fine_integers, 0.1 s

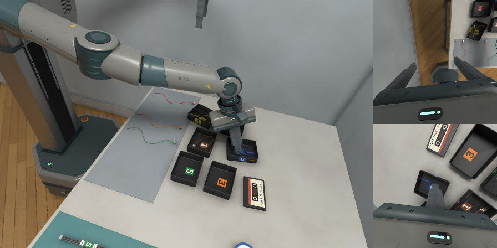R 899 -323 822, 33 -3 -94, -90 -30 -31, 0. L 683 106 1084, 0 0 -100, 0 -100 0, 128. Camera 779 -852 1397, -9 72 -69, 98 19 7
89907,-32328,82199,-23568,17489,-4370,0,68270,10605,108433,-31399,-12,40,12800

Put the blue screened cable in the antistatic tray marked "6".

89932,-32306,82160,-23578,17472,-4370,0,68276,10604,108425,-31398,-16,23,12800
